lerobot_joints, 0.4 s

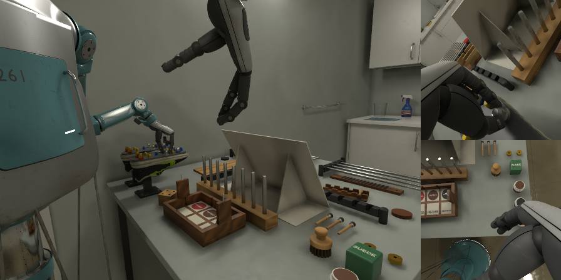R joints 84 18 -70 82 -84 95 -115, 412 -6 423, -72 23 -65, 69 19 -69, 96, tips 15 -12 123, 21 106 124, 4 106 125. L joints -28 16 69 107 55 -75 -35, 147 602 184, -1 0 -100, -94 -34 1, 3, tips 13 -34 124, 21 -58 126, 6 -45 62. Torso joints 478. Base. Camera 482 -394 416, -13 97 -18, 99 13 -4
{"right_j1.pos": 83.5, "right_j2.pos": 17.6, "right_j3.pos": -69.6, "right_j4.pos": 81.6, "right_j5.pos": -84.2, "right_j6.pos": 95.1, "right_j7.pos": -115.3, "right_grip.pos": 100, "right_thumb_x.pos": 15.0, "right_thumb_y.pos": -12.1, "right_thumb_z.pos": 123.1, "right_index_x.pos": 21.2, "right_index_y.pos": 105.7, "right_index_z.pos": 124.2, "right_middle_x.pos": 4.0, "right_middle_y.pos": 106.3, "right_middle_z.pos": 125.3, "left_j1.pos": -27.8, "left_j2.pos": 15.6, "left_j3.pos": 68.7, "left_j4.pos": 106.5, "left_j5.pos": 54.7, "left_j6.pos": -75.4, "left_j7.pos": -34.7, "left_grip.pos": 3, "left_thumb_x.pos": 13.1, "left_thumb_y.pos": -34.0, "left_thumb_z.pos": 124.2, "left_index_x.pos": 21.0, "left_index_y.pos": -58.3, "left_index_z.pos": 125.8, "left_middle_x.pos": 6.4, "left_middle_y.pos": -44.8, "left_middle_z.pos": 62.5, "t1.pos": 477.6, "forward.pos": 0.0, "left.pos": 0.0, "turn_left.pos": 0.0}

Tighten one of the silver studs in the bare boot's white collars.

{"right_j1.pos": 83.6, "right_j2.pos": 17.6, "right_j3.pos": -69.6, "right_j4.pos": 81.5, "right_j5.pos": -84.3, "right_j6.pos": 95.1, "right_j7.pos": -115.4, "right_grip.pos": 100, "right_thumb_x.pos": 15.0, "right_thumb_y.pos": -12.0, "right_thumb_z.pos": 123.1, "right_index_x.pos": 21.2, "right_index_y.pos": 105.6, "right_index_z.pos": 124.3, "right_middle_x.pos": 4.0, "right_middle_y.pos": 106.3, "right_middle_z.pos": 125.3, "left_j1.pos": -30.5, "left_j2.pos": 36.0, "left_j3.pos": 62.0, "left_j4.pos": 81.1, "left_j5.pos": 81.9, "left_j6.pos": -92.1, "left_j7.pos": -85.4, "left_grip.pos": 0, "left_thumb_x.pos": 19.4, "left_thumb_y.pos": -54.9, "left_thumb_z.pos": 116.3, "left_index_x.pos": 19.8, "left_index_y.pos": -39.0, "left_index_z.pos": 117.6, "left_middle_x.pos": 6.4, "left_middle_y.pos": -44.8, "left_middle_z.pos": 62.4, "t1.pos": 477.7, "forward.pos": -0.1, "left.pos": -0.1, "turn_left.pos": 0.0}
